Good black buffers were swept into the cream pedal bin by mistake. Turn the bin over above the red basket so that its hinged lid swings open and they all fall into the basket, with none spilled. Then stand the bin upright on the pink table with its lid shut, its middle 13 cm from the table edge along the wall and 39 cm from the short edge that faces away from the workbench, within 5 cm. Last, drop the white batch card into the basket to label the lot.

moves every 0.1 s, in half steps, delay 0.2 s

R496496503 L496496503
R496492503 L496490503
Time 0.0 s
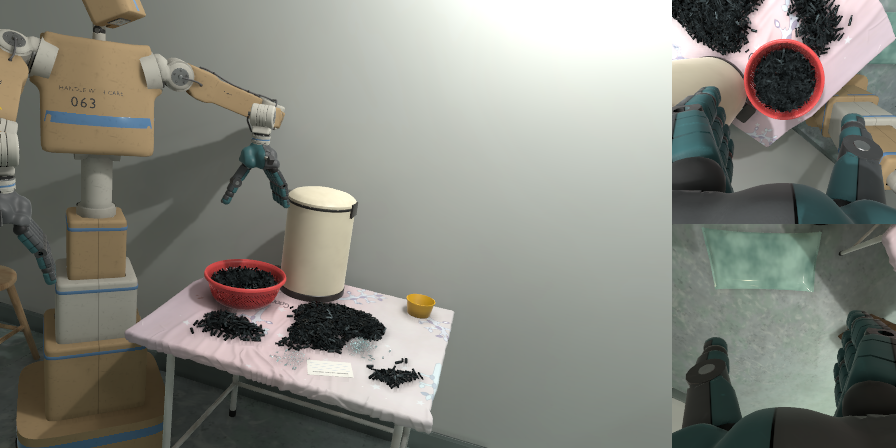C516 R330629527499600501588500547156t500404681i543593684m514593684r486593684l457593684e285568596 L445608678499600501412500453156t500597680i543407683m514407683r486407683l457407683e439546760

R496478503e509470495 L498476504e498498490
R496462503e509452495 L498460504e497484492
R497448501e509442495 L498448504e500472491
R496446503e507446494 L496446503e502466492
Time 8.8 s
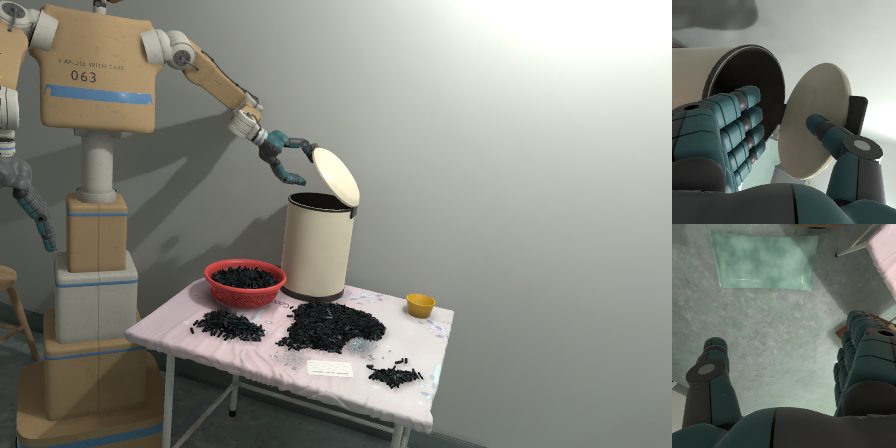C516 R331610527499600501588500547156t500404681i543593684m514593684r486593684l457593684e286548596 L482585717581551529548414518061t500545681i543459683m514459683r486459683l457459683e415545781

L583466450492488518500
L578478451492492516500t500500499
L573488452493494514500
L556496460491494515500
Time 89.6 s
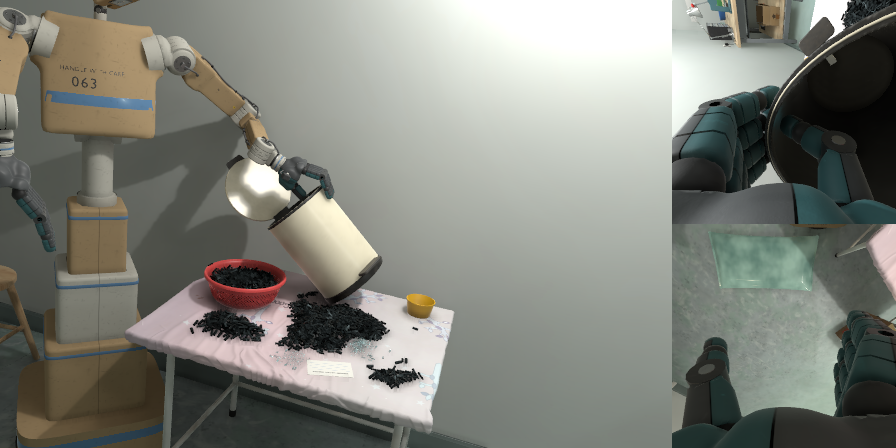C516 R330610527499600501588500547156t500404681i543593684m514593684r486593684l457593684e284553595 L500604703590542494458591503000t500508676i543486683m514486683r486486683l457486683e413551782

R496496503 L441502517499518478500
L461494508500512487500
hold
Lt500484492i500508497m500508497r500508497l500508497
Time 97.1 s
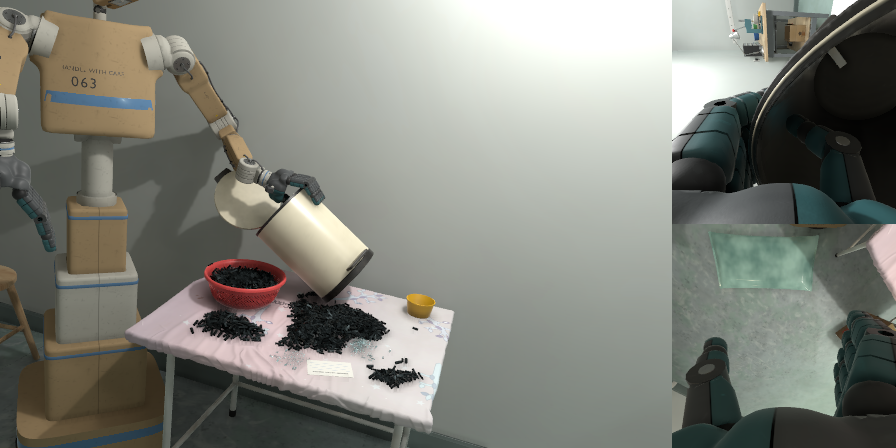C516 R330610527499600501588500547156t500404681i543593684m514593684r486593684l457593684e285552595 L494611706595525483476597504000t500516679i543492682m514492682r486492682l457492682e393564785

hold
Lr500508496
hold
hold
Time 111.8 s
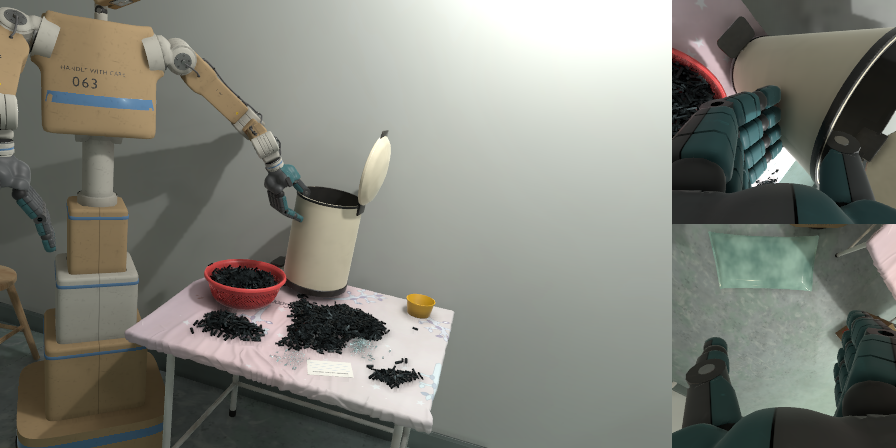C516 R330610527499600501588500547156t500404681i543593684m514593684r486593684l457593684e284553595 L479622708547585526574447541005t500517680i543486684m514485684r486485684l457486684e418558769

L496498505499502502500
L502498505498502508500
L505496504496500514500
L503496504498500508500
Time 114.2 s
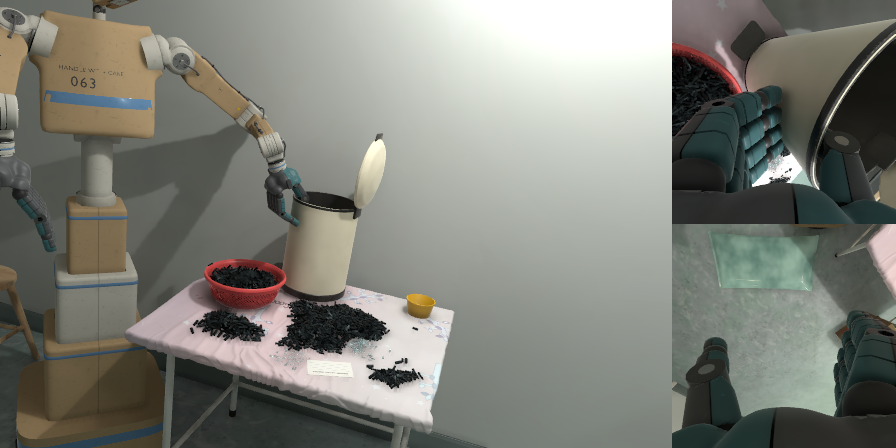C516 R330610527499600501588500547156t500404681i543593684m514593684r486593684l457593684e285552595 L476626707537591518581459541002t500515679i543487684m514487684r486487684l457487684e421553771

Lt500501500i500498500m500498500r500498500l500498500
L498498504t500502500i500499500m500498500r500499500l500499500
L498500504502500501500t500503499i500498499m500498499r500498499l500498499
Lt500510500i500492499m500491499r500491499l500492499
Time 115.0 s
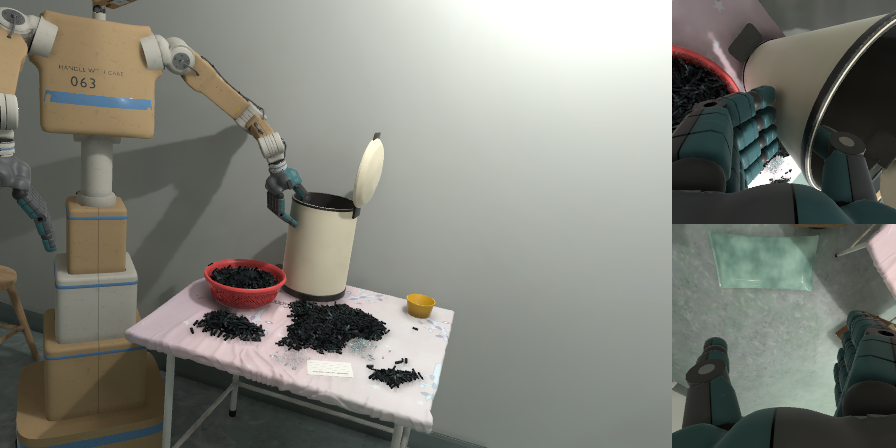C516 R331610527499600501588500547156t500404681i543593684m514593684r486593684l457593684e285552595 L477626707538591519581458540021t500523679i543477684m514477684r486477684l457477684e421553771

Lm500499500
L495496502m500501500r500501500
hold
hold
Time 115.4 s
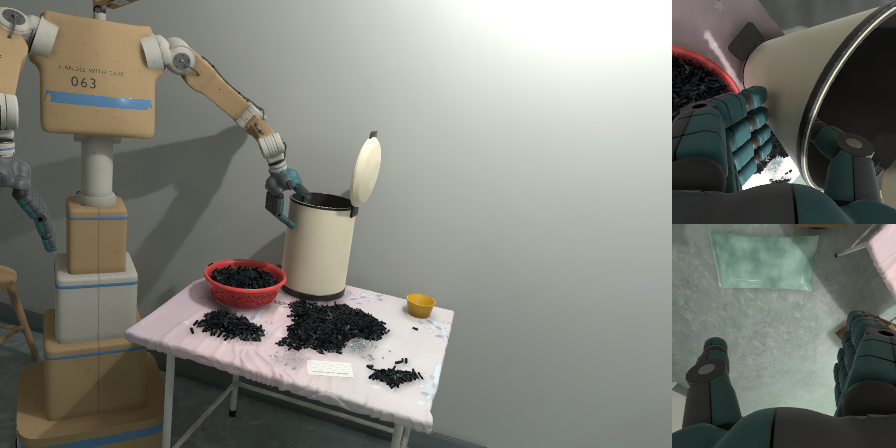C516 R330610527499600501588500547156t500404681i543593684m514593684r486593684l457593684e285552595 L477627707537591519581458540038t500532680i543468683m514468683r486468683l457468683e421554771

hold
hold
hold
hold
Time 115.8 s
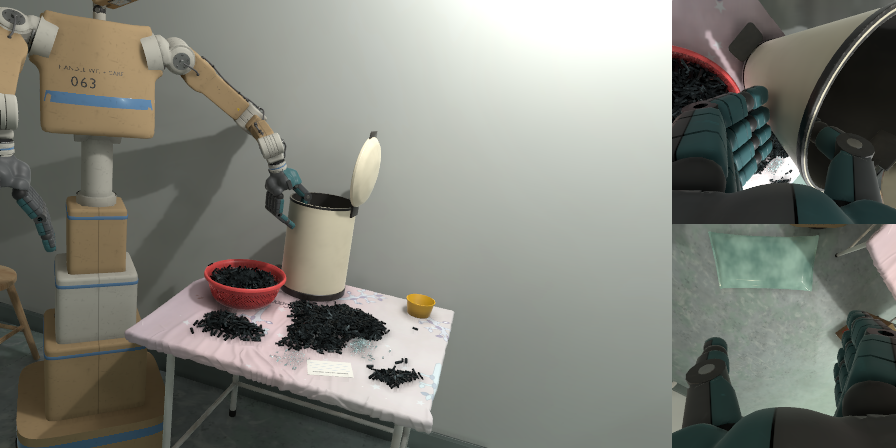C516 R330610527499600501588500547156t500404681i543593684m514593684r486593684l457593684e285552595 L477627707537591519581458540037t500533680i543469683m514469683r486469683l457469683e421554771

hold
hold
hold
hold
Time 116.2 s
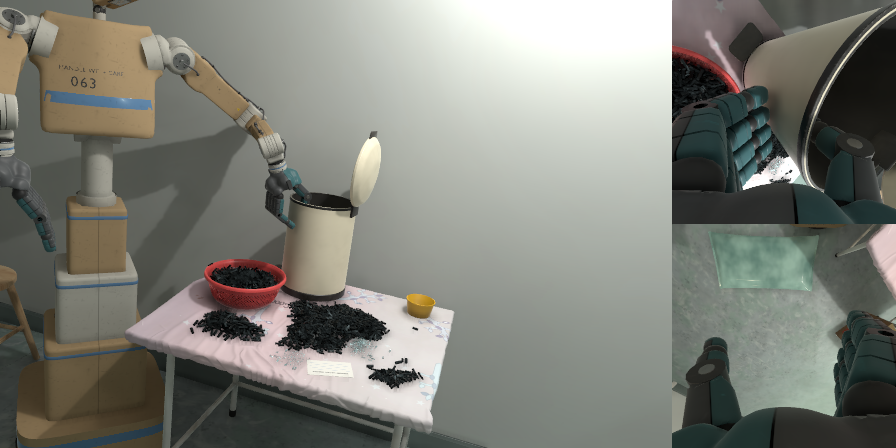C516 R330610527499600501588500547156t500404681i543593684m514593684r486593684l457593684e285552595 L477627707537591519581458540037t500533680i543469683m514469683r486469683l457469683e421554771

hold
hold
hold
hold
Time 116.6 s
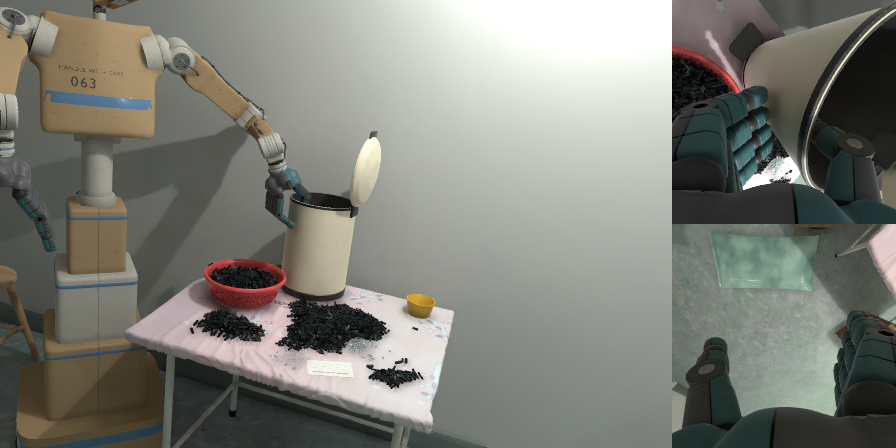C516 R330610527499600501588500547156t500404681i543593684m514593684r486593684l457593684e285552595 L477627707537591519581458540037t500533680i543469683m514469683r486469683l457469683e421554771

hold
hold
hold
hold
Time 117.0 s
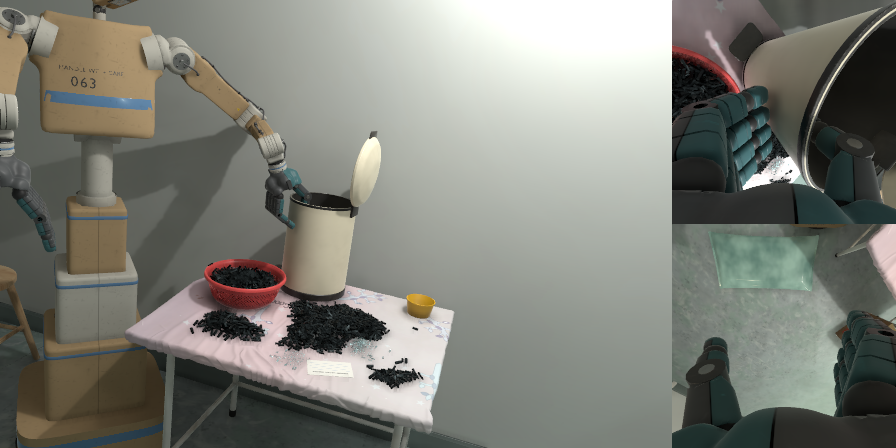C516 R330610527499600501588500547156t500404681i543593684m514593684r486593684l457593684e285552595 L477627707537591519581458540037t500533680i543469683m514469683r486469683l457469683e421554771

hold
hold
hold
hold
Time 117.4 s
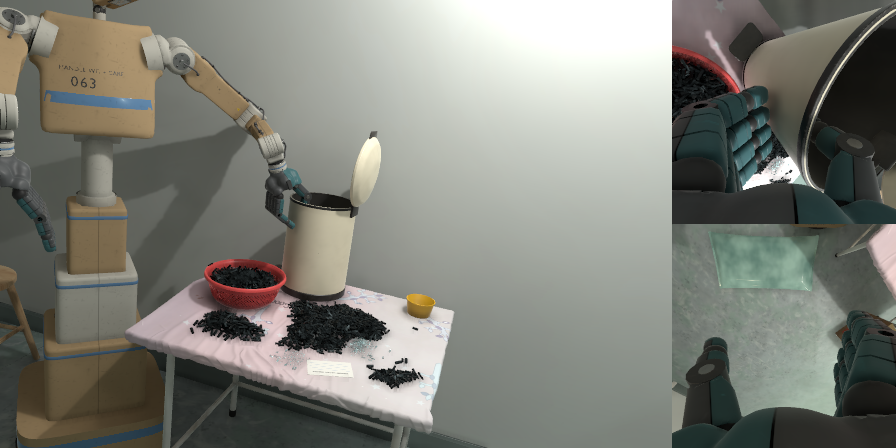C516 R330610527499600501588500547156t500404681i543593684m514593684r486593684l457593684e285552595 L477627707537591519581458540037t500533680i543469683m514469683r486469683l457469683e421554771

hold
hold
hold
hold
hold
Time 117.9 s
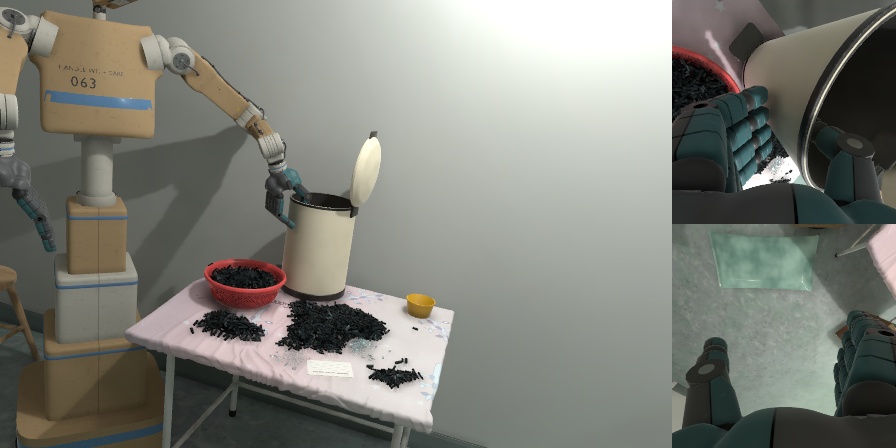C516 R330610527499600501588500547156t500404681i543593684m514593684r486593684l457593684e285552595 L477627707537591519581458540037t500533680i543469683m514469683r486469683l457469683e421554771

hold
hold
hold
hold
hold
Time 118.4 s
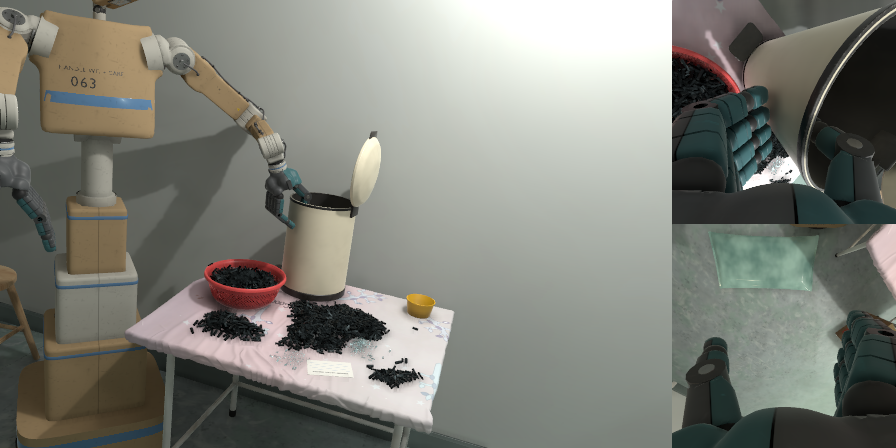C516 R330610527499600501588500547156t500404681i543593684m514593684r486593684l457593684e285552595 L477627707537591519581458540037t500533680i543469683m514469683r486469683l457469683e421554771

hold
hold
hold
hold
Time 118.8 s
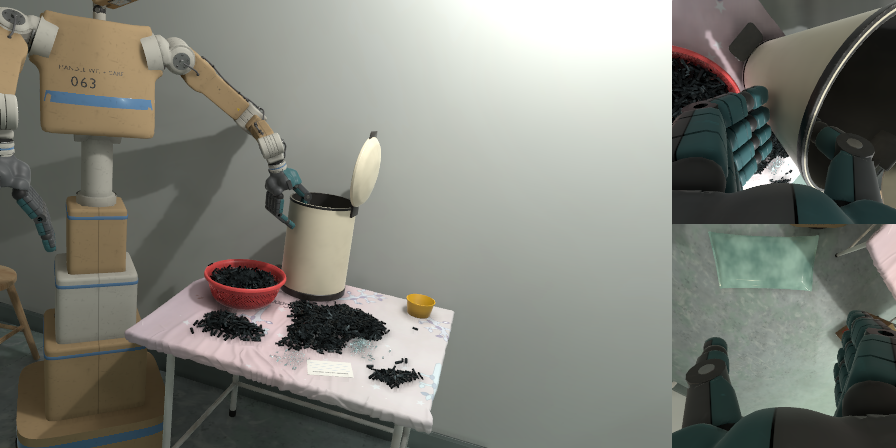C516 R330610527499600501588500547156t500404681i543593684m514593684r486593684l457593684e285552595 L477627707537591519581458540037t500533680i543469683m514469683r486469683l457469683e421554771

hold
hold
hold
hold
hold
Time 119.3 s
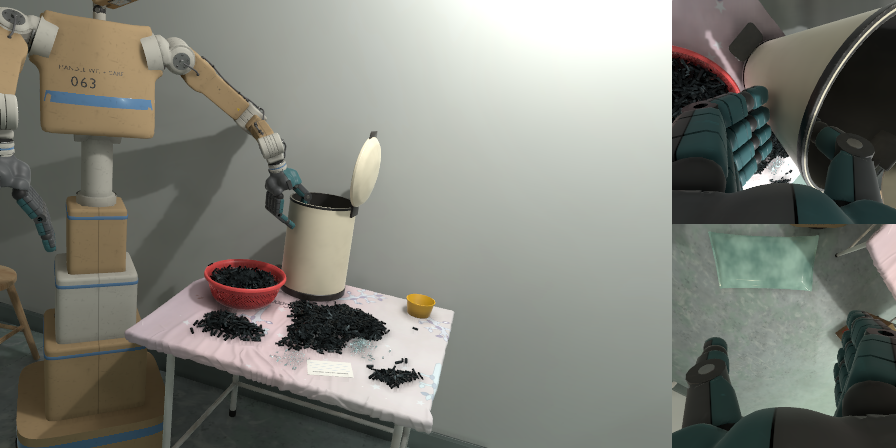C516 R330610527499600501588500547156t500404681i543593684m514593684r486593684l457593684e285552595 L477627707537591519581458540037t500533680i543469683m514469683r486469683l457469683e421554771

hold
hold
hold
hold
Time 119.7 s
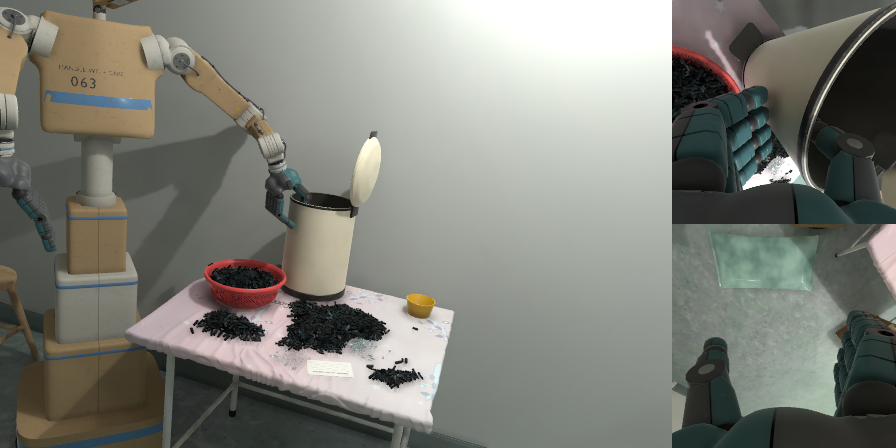C516 R330610527499600501588500547156t500404681i543593684m514593684r486593684l457593684e285552595 L477627707537591519581458540037t500533680i543469683m514469683r486469683l457469683e421554771

hold
hold
hold
hold
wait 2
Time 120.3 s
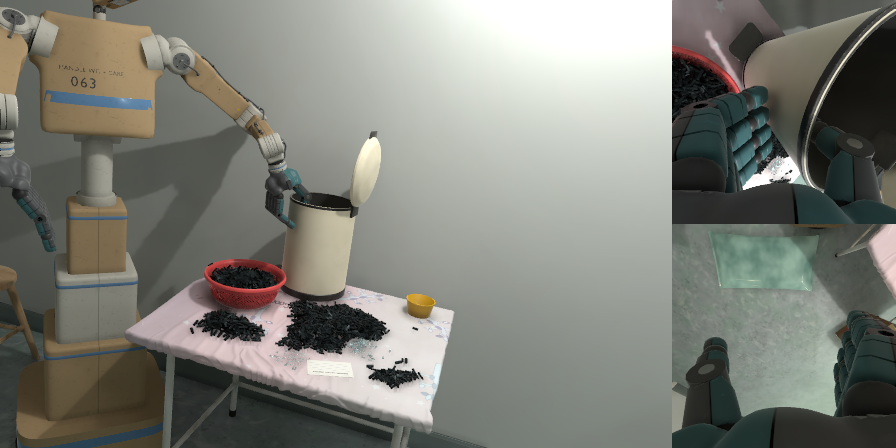C516 R330610527499600501588500547156t500404681i543593684m514593684r486593684l457593684e285552595 L477627707537591519581458540037t500533680i543469683m514469683r486469683l457469683e421554771

hold
hold
hold
hold
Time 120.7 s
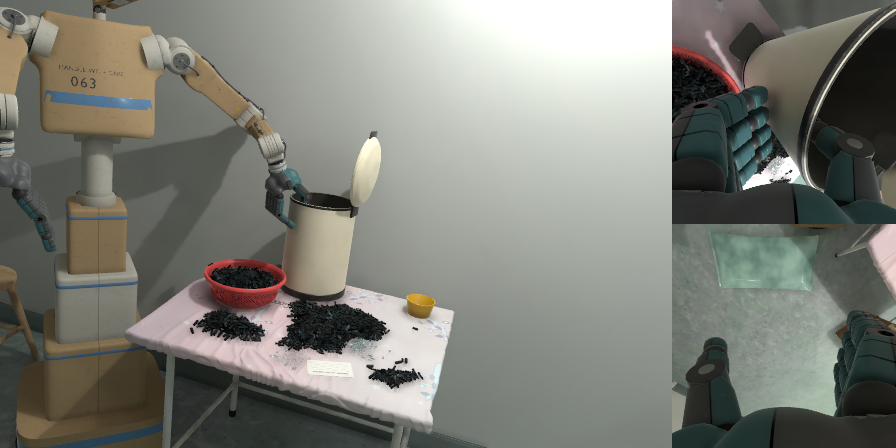C516 R330610527499600501588500547156t500404681i543593684m514593684r486593684l457593684e285552595 L477627707537591519581458540037t500533680i543469683m514469683r486469683l457469683e421554771

hold
hold
hold
hold
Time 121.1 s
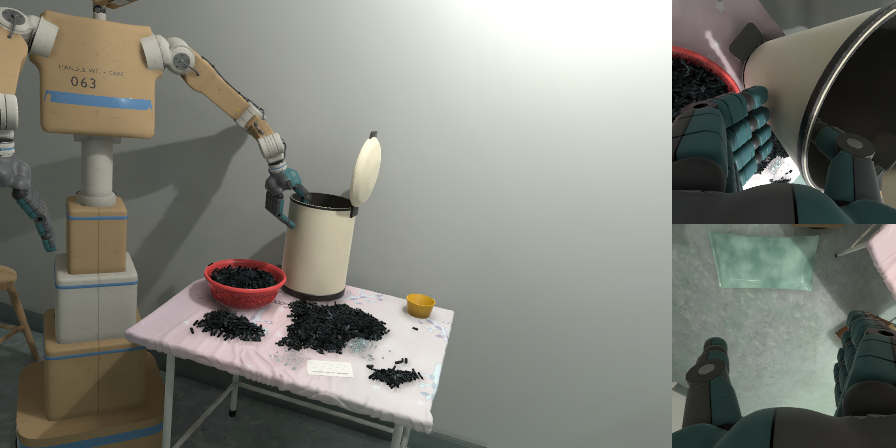C516 R330610527499600501588500547156t500404681i543593684m514593684r486593684l457593684e285552595 L477627707537591519581458540037t500533680i543469683m514469683r486469683l457469683e421554771

hold
hold
hold
hold
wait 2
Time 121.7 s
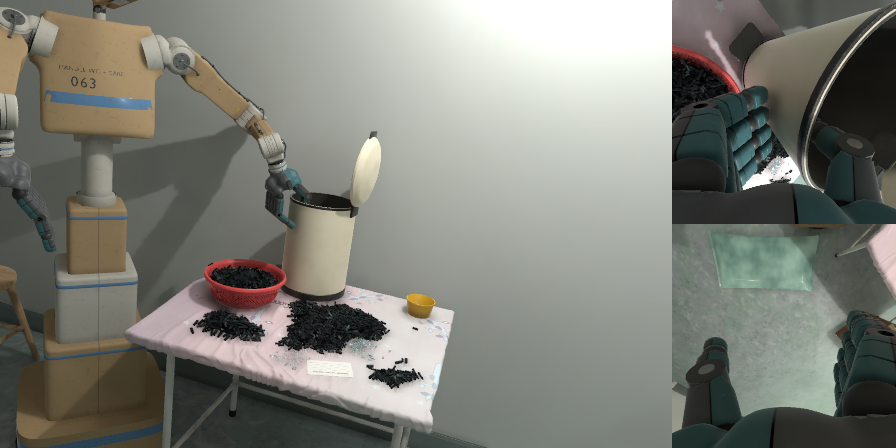C516 R330610527499600501588500547156t500404681i543593684m514593684r486593684l457593684e285552595 L477627707537591519581458540037t500533680i543469683m514469683r486469683l457469683e421554771

hold
hold
hold
hold
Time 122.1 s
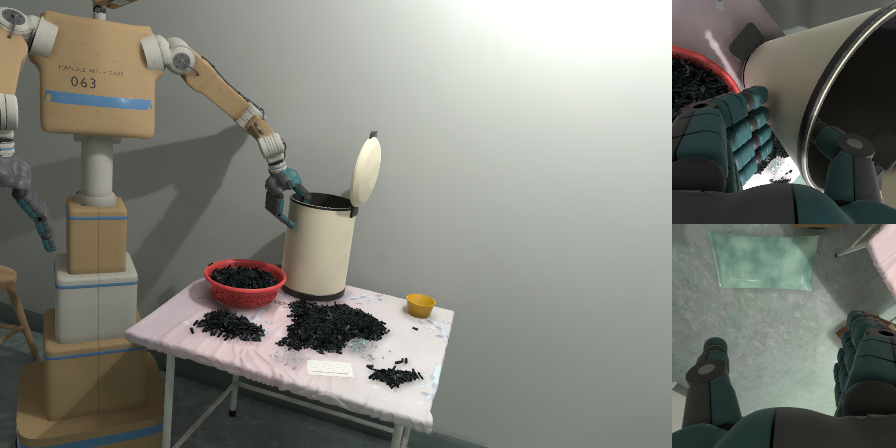C516 R330610527499600501588500547156t500404681i543593684m514593684r486593684l457593684e285552595 L477627707537591519581458540037t500533680i543469683m514469683r486469683l457469683e421554771

hold
hold
hold
hold
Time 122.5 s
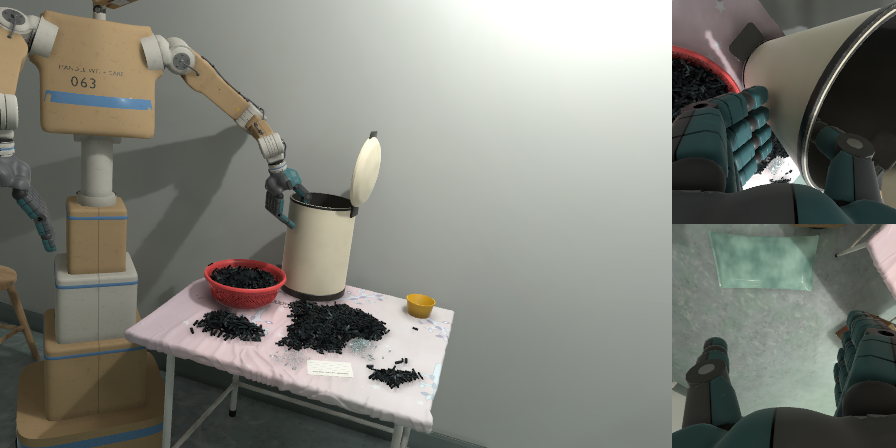C516 R330610527499600501588500547156t500404681i543593684m514593684r486593684l457593684e285552595 L477627707537591519581458540037t500533680i543469683m514469683r486469683l457469683e421554771

hold
hold
hold
hold
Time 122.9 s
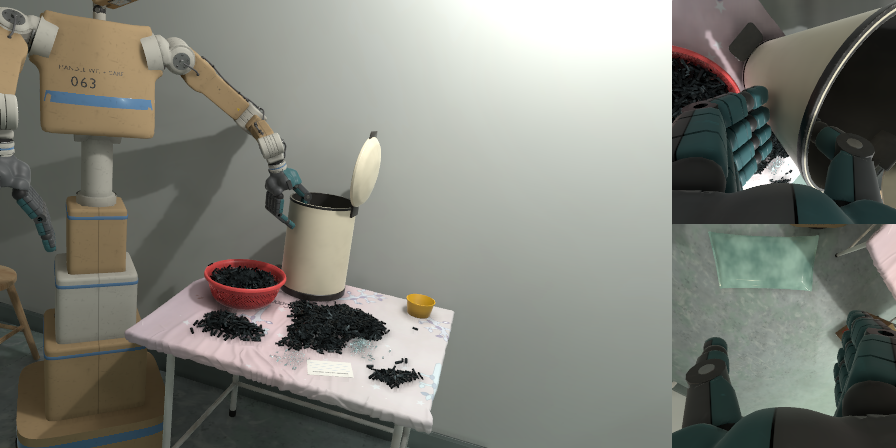C516 R330610527499600501588500547156t500404681i543593684m514593684r486593684l457593684e285552595 L477627707537591519581458540037t500533680i543469683m514469683r486469683l457469683e421554771

hold
hold
hold
hold
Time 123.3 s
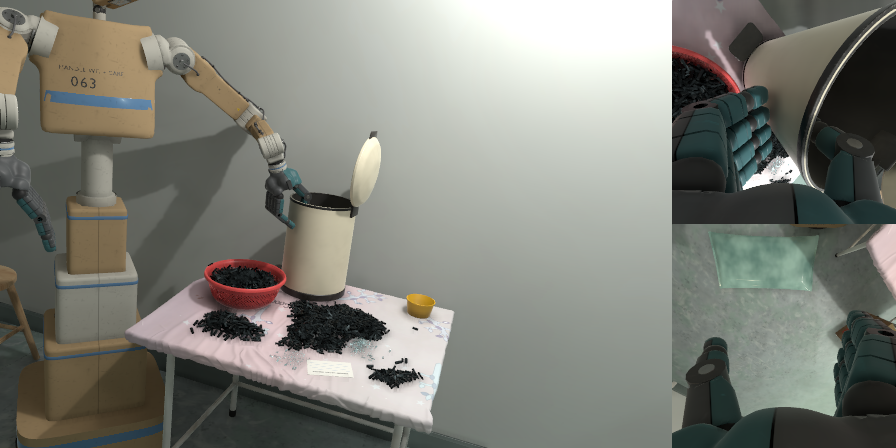C516 R330610527499600501588500547156t500404681i543593684m514593684r486593684l457593684e285552595 L477627707537591519581458540037t500533680i543469683m514469683r486469683l457469683e421554771

hold
hold
hold
hold
hold
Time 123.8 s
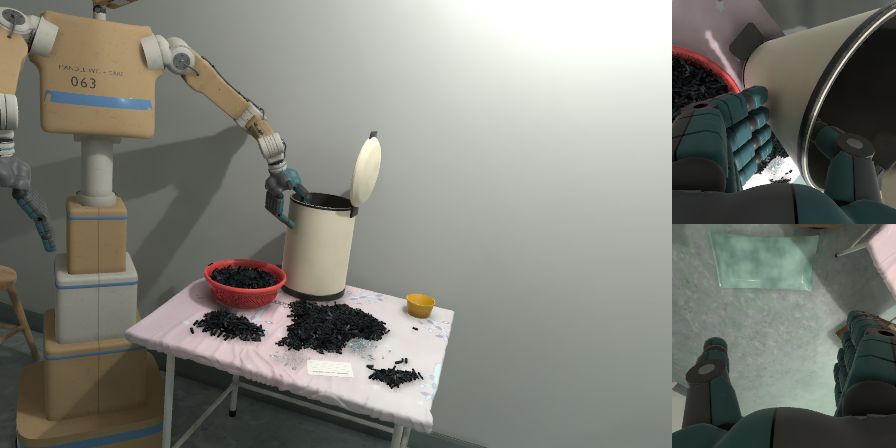C516 R330610527499600501588500547156t500404681i543593684m514593684r486593684l457593684e285552595 L477627707537591519581458540037t500533680i543469683m514469683r486469683l457469683e421554771

hold
hold
hold
L492472498t500503500i500498500m500498500r500498500l500498500
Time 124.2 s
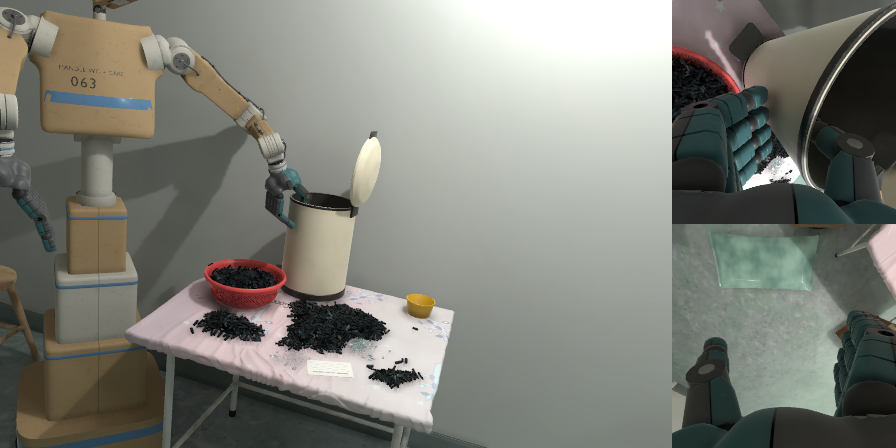C516 R330610527499600501588500547156t500404681i543593684m514593684r486593684l457593684e285552595 L477627707537591519581458540037t500533680i543469683m514469683r486469683l457469683e421554771

L486446496t500504500i500497500m500497500r500497500l500497500
L485432495t500505500i500496500m500496500r500496500l500496500
L486430498t500503500
L486426498499500502500t500505500i500496500m500496500r500496500l500496500
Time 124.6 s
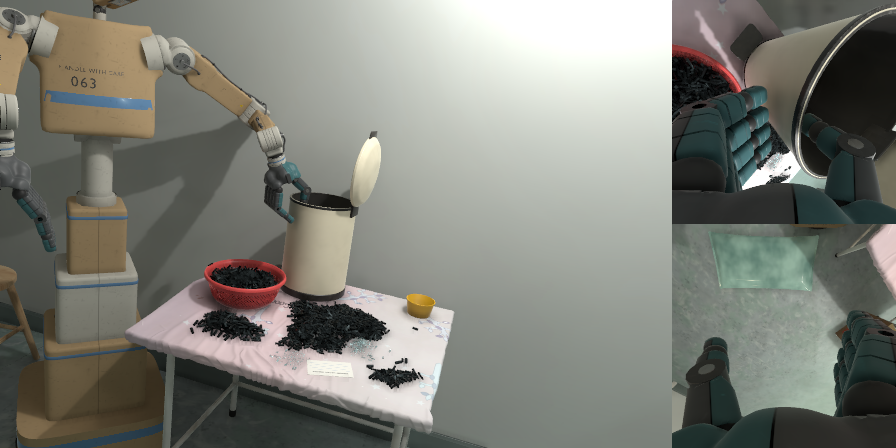C516 R330610527499600501588500547156t500404681i543593684m514593684r486593684l457593684e285552595 L475620706537591519581458540041t500535680i543467683m514467683r486467683l457467683e424549772

L479428492498500504500t500503500
L449456481496506505500t500504500i500497500m500497500r500497500l500497500
L421492472493514506500i500498500m500498500r500498500l500498500
L404514469492518507500
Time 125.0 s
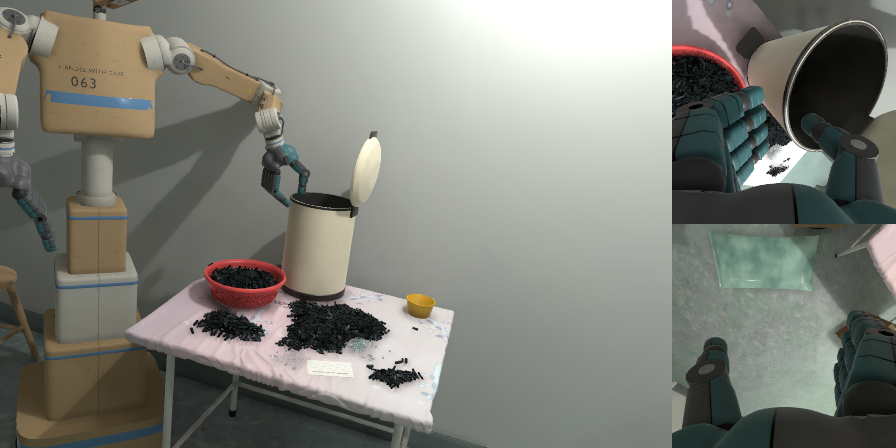C516 R330610527499600501588500547156t500404681i543593684m514593684r486593684l457593684e285552595 L472607705537591518582459541049t500538680i543464683m514464683r486464683l457464683e432531773

L403526468490520507500
L408542470489520506500
L414556475488520507500
L422566479488520507500
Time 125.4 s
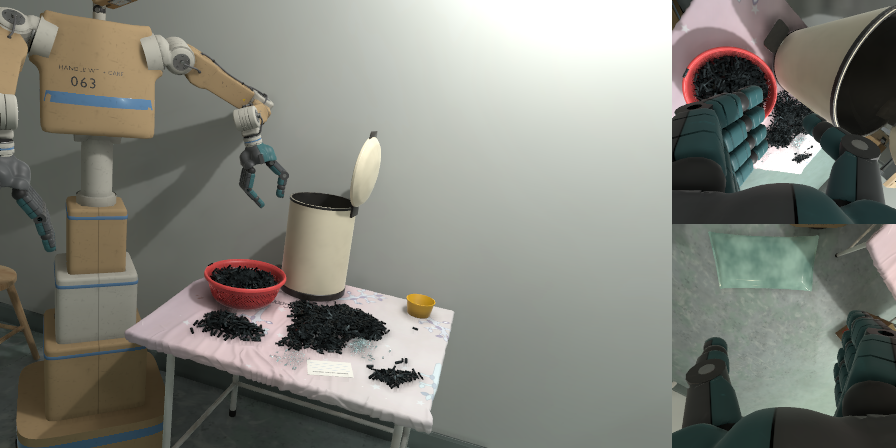C516 R330610527499600501588500547156t500404681i543593684m514593684r486593684l457593684e285552595 L451610697534594506589466531052t500540680i543462683m514462683r486462683l457462683e426542775

L429572482488518507500
L431580483488516507500
L431582483488516507500
L432580486489516506500
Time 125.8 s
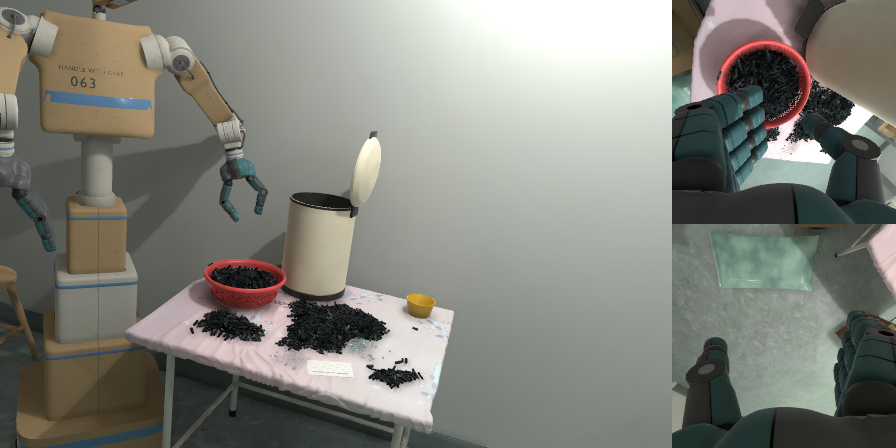C516 R330610527499600501588500547156t500404681i543593684m514593684r486593684l457593684e285552595 L435626692529596493594473520053t500541680i543462683m514462683r486462683l457462683e401566777

L433580487489516506500
L438576486490514507500
L443572489492512507500
L451564491493510506500
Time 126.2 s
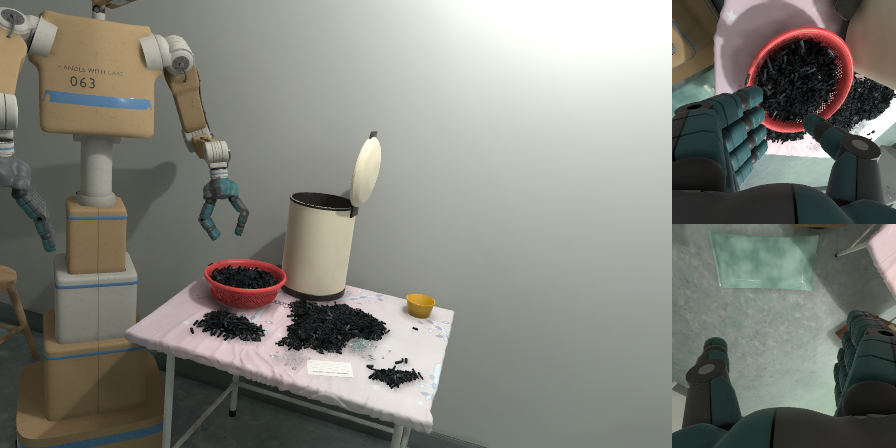C516 R330610527499600501588500547156t500404681i543593684m514593684r486593684l457593684e285552595 L420644688523596482597479510053t500541680i543462683m514462683r486462683l457462683e372579774

L460552492493508506500
L475530497496506505500
hold
hold
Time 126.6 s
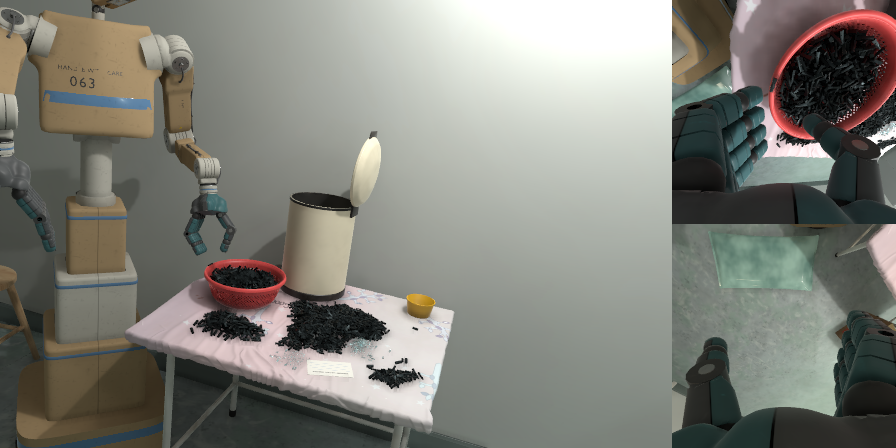C516 R330610527499600501588500547156t500404681i543593684m514593684r486593684l457593684e285552595 L412657685518596477598483505053t500541680i543462683m514462683r486462683l457462683e356582770

hold
hold
hold
hold
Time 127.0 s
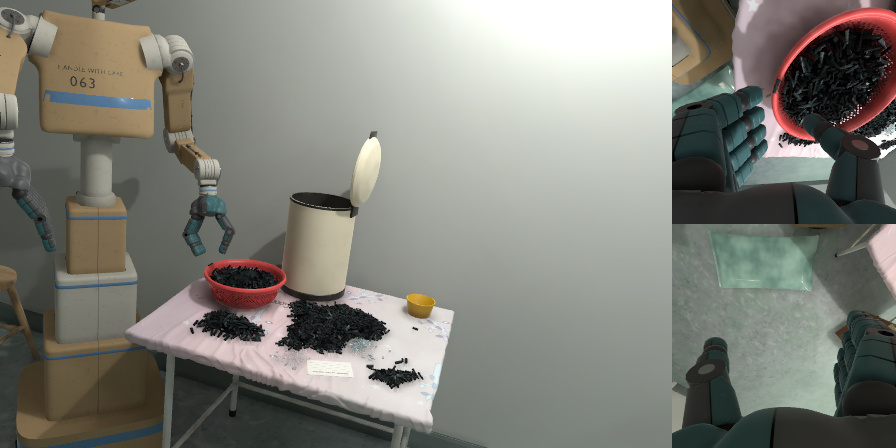C516 R330610527499600501588500547156t500404681i543593684m514593684r486593684l457593684e285552595 L411658685517596476599484504053t500541680i543462683m514462683r486462683l457462683e355582770

L499500502
hold
hold
hold
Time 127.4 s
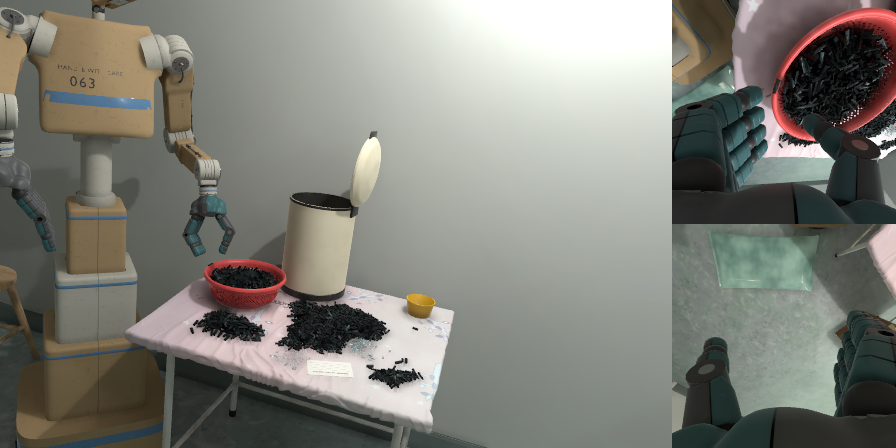C516 R330610527499600501588500547156t500404681i543593684m514593684r486593684l457593684e285552595 L411658685517596476599484504053t500541680i543462683m514462683r486462683l457462683e355582770

hold
hold
hold
hold
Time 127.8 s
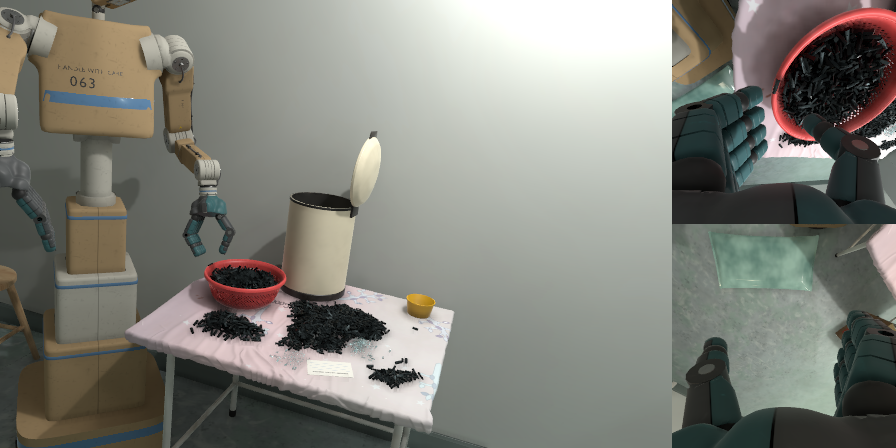C516 R330610527499600501588500547156t500404681i543593684m514593684r486593684l457593684e285552595 L411658685517596476599484504053t500541680i543462683m514462683r486462683l457462683e355582770

hold
hold
hold
hold
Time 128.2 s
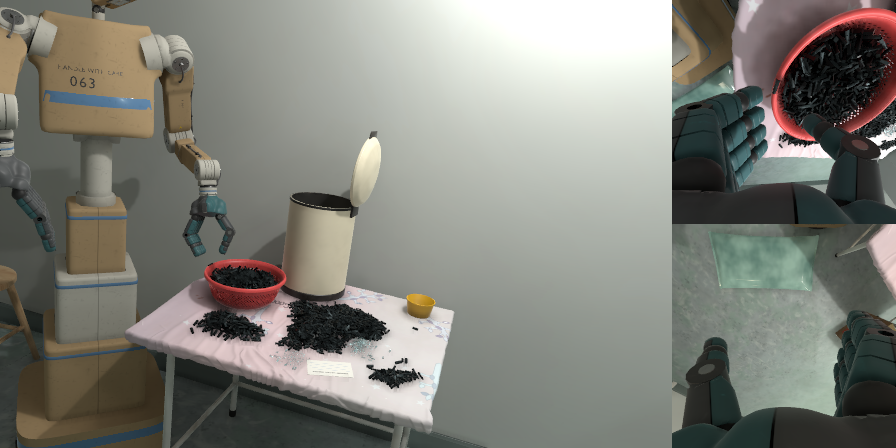C516 R330610527499600501588500547156t500404681i543593684m514593684r486593684l457593684e285552595 L411658685517596476599484504053t500541680i543462683m514462683r486462683l457462683e355582770

hold
hold
hold
hold
hold
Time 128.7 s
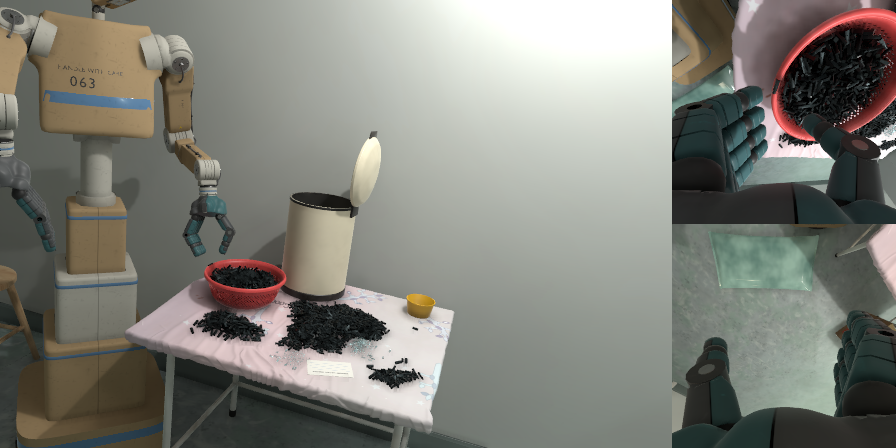C516 R330610527499600501588500547156t500404681i543593684m514593684r486593684l457593684e285552595 L411658685517596476599484504053t500541680i543462683m514462683r486462683l457462683e355582770

hold
hold
hold
hold
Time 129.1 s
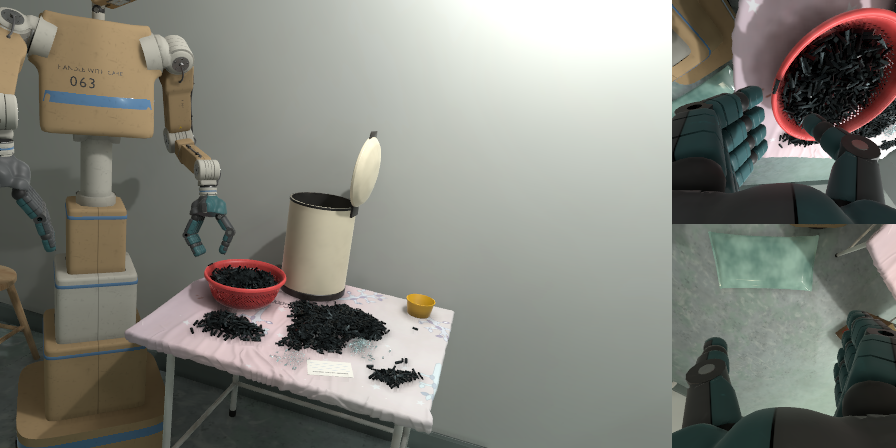C516 R330610527499600501588500547156t500404681i543593684m514593684r486593684l457593684e285552595 L411658685517596476599484504053t500541680i543462683m514462683r486462683l457462683e355582770

hold
hold
hold
hold
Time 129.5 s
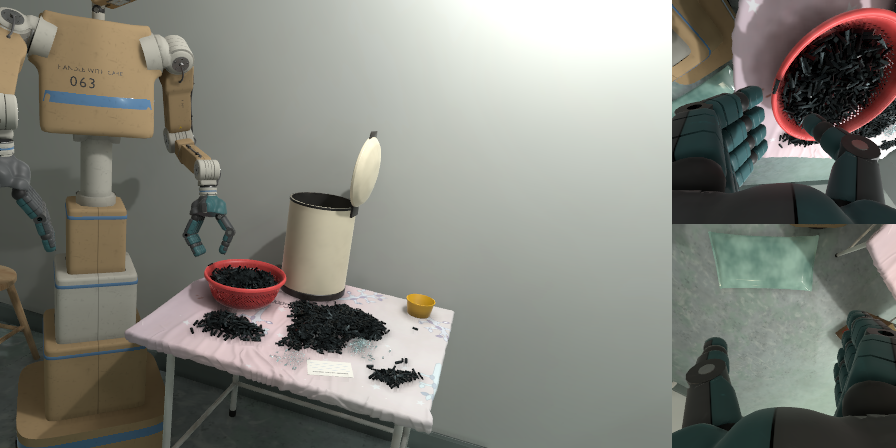C516 R330610527499600501588500547156t500404681i543593684m514593684r486593684l457593684e285552595 L411658685517596476599484504053t500541680i543462683m514462683r486462683l457462683e355582770

hold
hold
hold
hold
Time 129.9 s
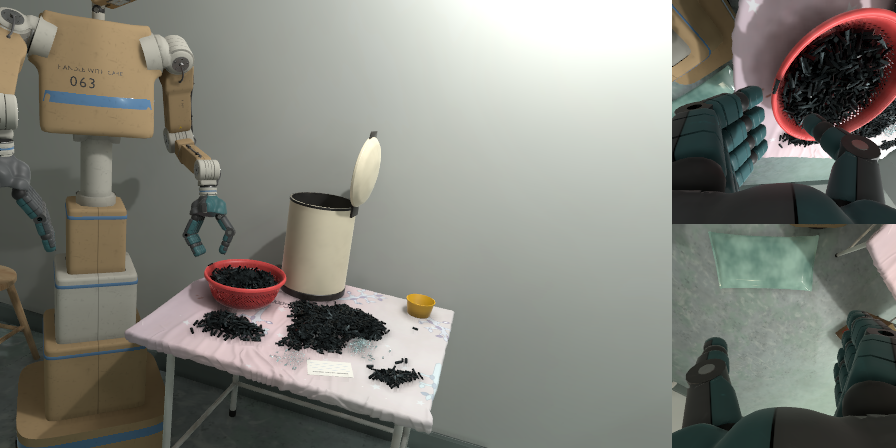C516 R330610527499600501588500547156t500404681i543593684m514593684r486593684l457593684e285552595 L411658685517596476599484504053t500541680i543462683m514462683r486462683l457462683e355582770

hold
hold
hold
hold
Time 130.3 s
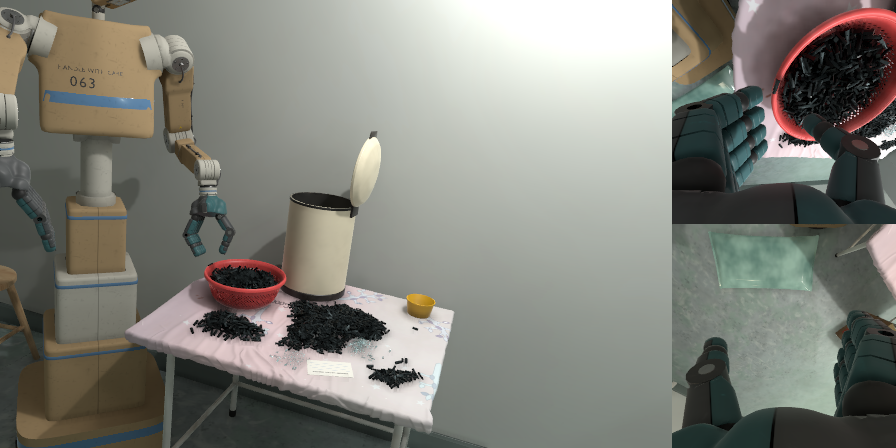C516 R330610527499600501588500547156t500404681i543593684m514593684r486593684l457593684e285552595 L411658685517596476599484504053t500541680i543462683m514462683r486462683l457462683e355582770

hold
hold
hold
hold
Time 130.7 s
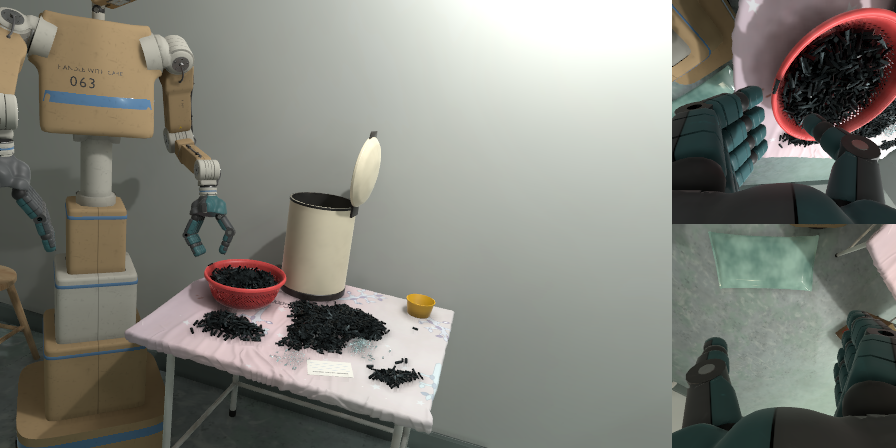C516 R330610527499600501588500547156t500404681i543593684m514593684r486593684l457593684e285552595 L411658685517596476599484504053t500541680i543462683m514462683r486462683l457462683e355582770

hold
hold
hold
hold
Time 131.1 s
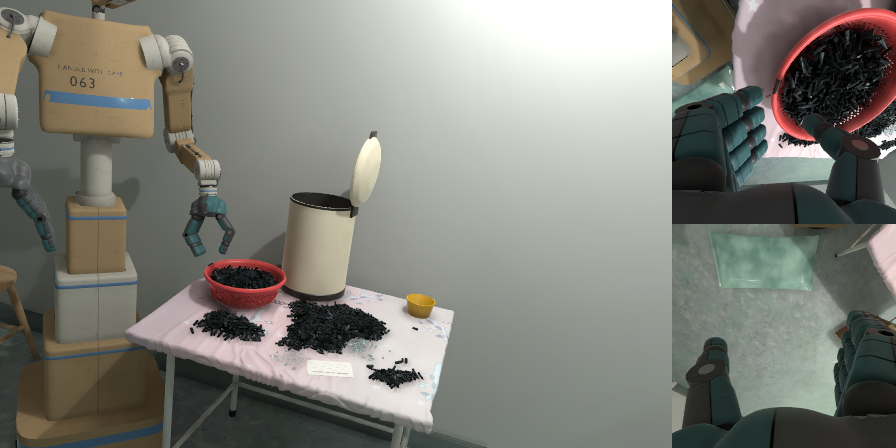C516 R330610527499600501588500547156t500404681i543593684m514593684r486593684l457593684e285552595 L411658685517596476599484504053t500541680i543462683m514462683r486462683l457462683e355582770

hold
hold
hold
hold
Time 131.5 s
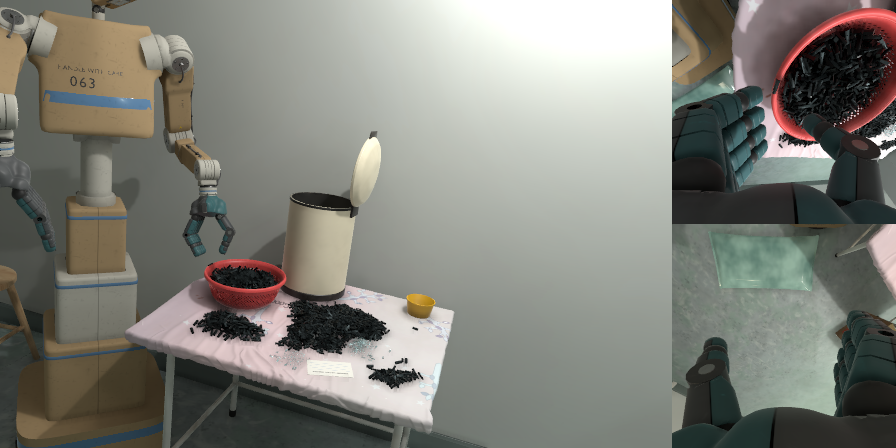C516 R330610527499600501588500547156t500404681i543593684m514593684r486593684l457593684e285552595 L411658685517596476599484504053t500541680i543462683m514462683r486462683l457462683e355582770

hold
hold
hold
hold
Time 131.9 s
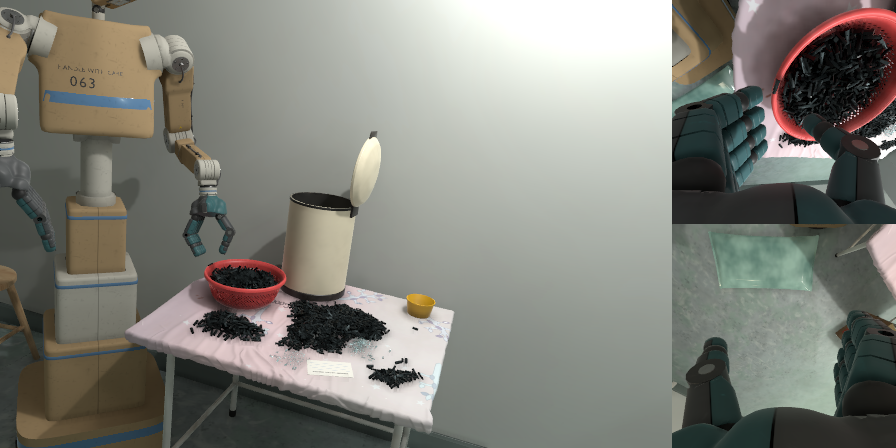C516 R330610527499600501588500547156t500404681i543593684m514593684r486593684l457593684e285552595 L411658685517596476599484504053t500541680i543462683m514462683r486462683l457462683e355582770

hold
hold
hold
hold
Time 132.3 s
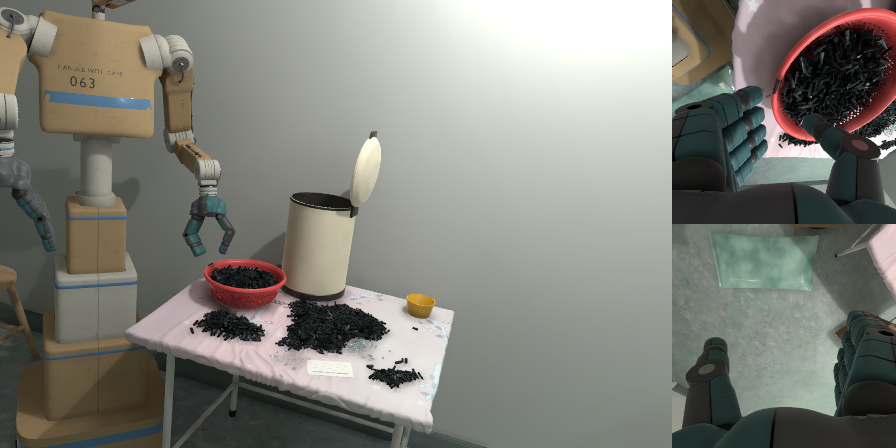C516 R330610527499600501588500547156t500404681i543593684m514593684r486593684l457593684e285552595 L411658685517596476599484504053t500541680i543462683m514462683r486462683l457462683e355582770

hold
hold
hold
hold
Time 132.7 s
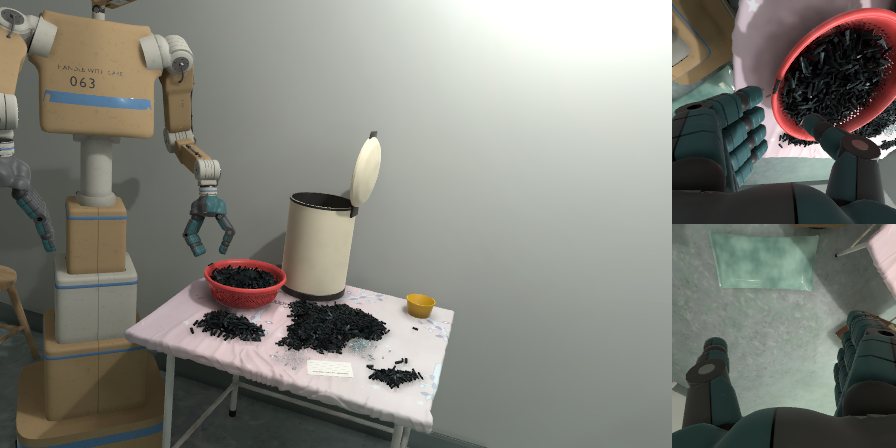C516 R330610527499600501588500547156t500404681i543593684m514593684r486593684l457593684e285552595 L411658685517596476599484504053t500541680i543462683m514462683r486462683l457462683e355582770

hold
hold
hold
hold
